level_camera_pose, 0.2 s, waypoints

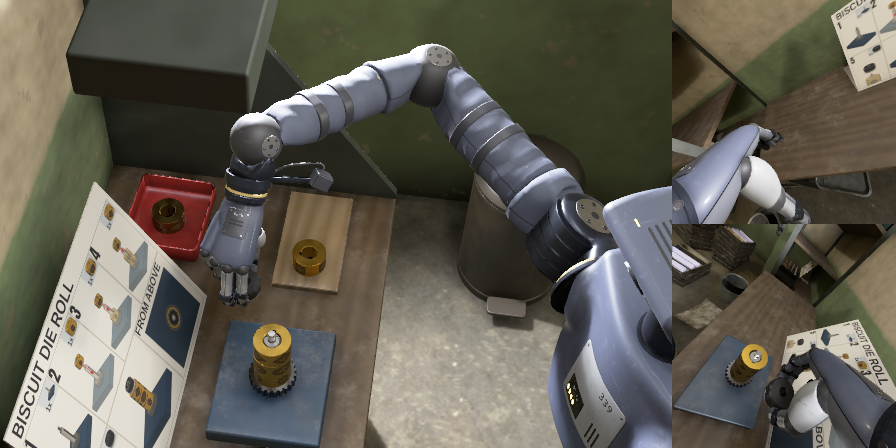R -90 1333 934, 0 100 0, -30 0 -95, 38, tips 15 18 124, 24 72 125, 7 71 125, -10 41 57, -22 41 52. L 77 1248 389, 0 100 0, 97 0 24, 96, tips 15 12 123, 21 -106 124, 4 -106 125, -13 -107 122, -28 -104 102. Base. Camera 1520, 3 79 62, 100 -3 0
R477833484500600500470500405038t500500500i500500500m500500500r500500500l500500500 L519812347500600500597500524096t500500500i500500500m500500500r500500500l500500500 B500500500

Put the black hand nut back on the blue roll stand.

R479831481500600500499500400023t502533489i498482495m499483494r500501498l500501498
